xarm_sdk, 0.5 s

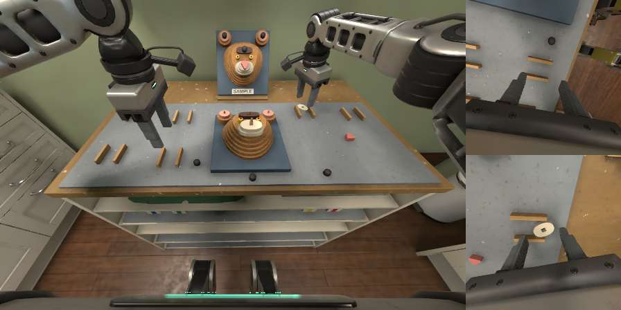R 632 -259 55, 5 -15 -99, 96 30 0, 55. L 380 160 119, 0 0 -100, -100 1 0, 58. Base. Head 0 50. Camera 117 0 352, 64 0 -77, 0 -100 0
right.set_servo_cartesian([632.1, -259.0, 54.8, 180.0, 9.0, 107.2])
right.set_gripper_position(428)
left.set_servo_cartesian([380.3, 159.8, 119.1, -179.9, -0.1, -90.4])
left.set_gripper_position(446)
base.move(0.0, 0.0, 0.0)
head.move(0.1, 50.0)

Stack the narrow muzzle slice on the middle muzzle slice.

right.set_servo_cartesian([632.3, -257.0, 27.8, 180.0, 9.0, 110.3])
left.set_servo_cartesian([380.3, 159.7, 119.1, -179.9, -0.1, -90.4])
